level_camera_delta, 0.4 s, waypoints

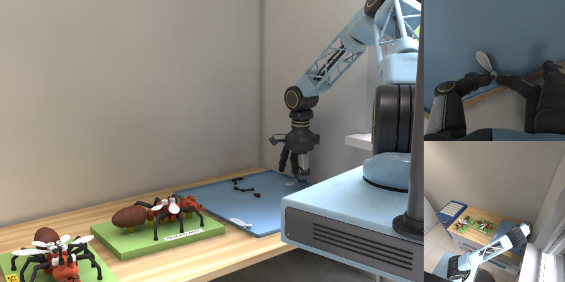R 278 544 1733, -1 100 7, -12 -7 99, 8, tips 0 -18 158, 30 106 171, 0 14 160, -30 104 171. Camera 1361, 0 23 97, 100 2 0

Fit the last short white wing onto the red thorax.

R428473441500512500492t500508496i500493504m500489494r500491505
